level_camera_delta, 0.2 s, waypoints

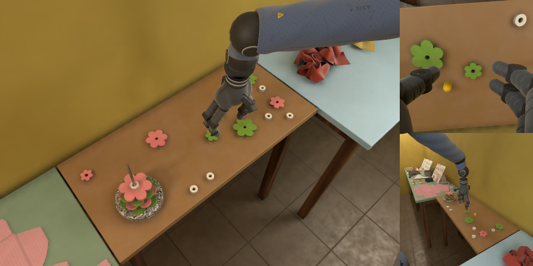R 83 779 597, -6 100 2, -84 -4 -53, 76, tips 0 -52 177, 15 47 178, -15 47 178. Base. Camera 893, 0 82 58, 100 0 0

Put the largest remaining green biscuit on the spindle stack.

R535527527498504494495t500503500i500499500m500498500 B500500500
